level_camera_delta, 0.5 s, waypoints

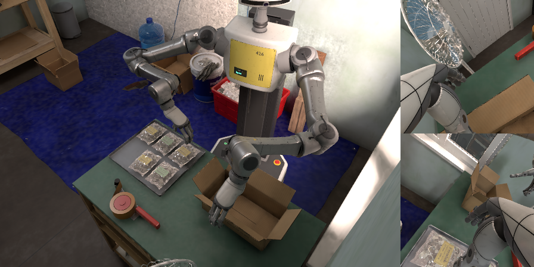R -111 1066 990, 0 100 1, 72 0 -70, 80, tips 11 6 136, 25 101 137, 6 103 136, -11 106 131. L 62 1002 571, 10 99 12, 64 -16 75, 104, tips 7 21 128, 25 -121 130, 7 -121 131, -11 -118 129. Base. Camera 2003, -2 73 68, 100 3 0

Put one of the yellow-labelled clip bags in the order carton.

R500501501500500500512t499491498i500505498m500502499r500500500 L492511490501500499491t502487505i500520505m500521504r500522503 B500500500
